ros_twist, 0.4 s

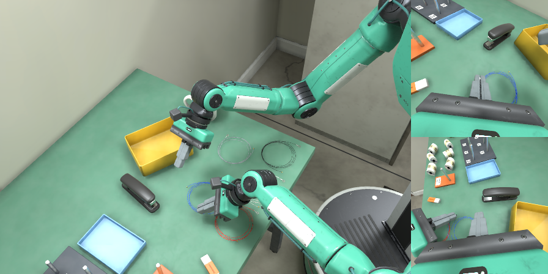R 730 -184 129, 55 39 -74, 57 -82 0, 0. L 699 -72 43, 69 -25 -68, -35 -94 0, 1. Camera 785 484 1053, -13 -62 -78, -96 27 -6

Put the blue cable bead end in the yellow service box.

right_twist: {linear: {x: -0.017, y: 0.003, z: -0.130}, angular: {x: 0.04, y: -0.08, z: -0.43}}
right_gripper: {position: 0.022}
left_twist: {linear: {x: 0.000, y: 0.000, z: 0.000}, angular: {x: 0.00, y: 0.00, z: 0.00}}
left_gripper: {position: 0.000}
